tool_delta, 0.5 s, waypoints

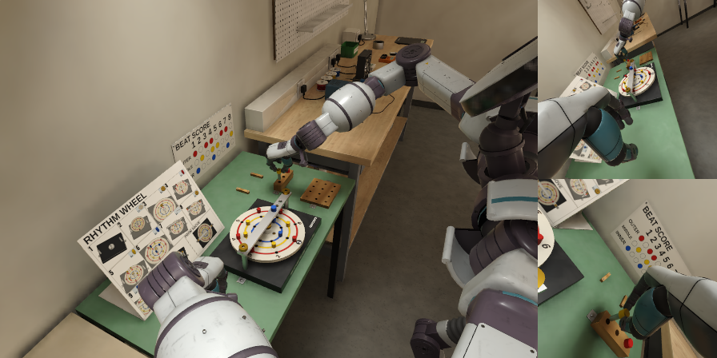R 11 814 1168, 1 93 36, -95 -11 30, 4, tips 21 40 153, 24 74 155, 9 54 85. L -152 708 485, -1 100 1, -6 1 -100, 40, tips 22 -28 153, 34 -88 155, 9 -89 154. Base. Camera 923, -2 60 80, 100 4 0

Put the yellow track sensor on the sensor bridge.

R569482414501500500496t501514497i502487496m500500494 L500500500500500500501t500500500i500499500m500500500 B500500500
